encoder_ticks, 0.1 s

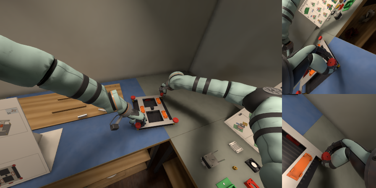R joints 84 69 -77 91 78 -65 77, 640 -289 47, -1 0 -100, 99 -10 -1, 24, tips 12 21 104, 20 58 105, 5 57 105. L joints 135 25 -132 102 29 15 76, 436 -74 49, 1 -1 -100, 0 100 -1, 24, tips 14 -22 104, 20 -58 105, 5 -59 105. Torso joints 180. Base. Head -12 30. Camera 191 -21 482, 72 -18 -67, -20 -98 4
3001,2834,1171,3085,2934,1314,2922,24,12,21,104,20,58,105,5,57,105,3588,2336,549,3211,2378,2221,2912,24,14,-22,104,20,-58,105,5,-59,105,180,0,0,2048,1910,2389

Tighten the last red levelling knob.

3051,2763,1133,3065,2956,1056,3338,9,13,34,101,19,51,104,5,51,103,3565,2287,532,3066,2147,2536,2745,10,14,-35,100,19,-51,103,5,-52,103,180,0,0,2048,1910,2389
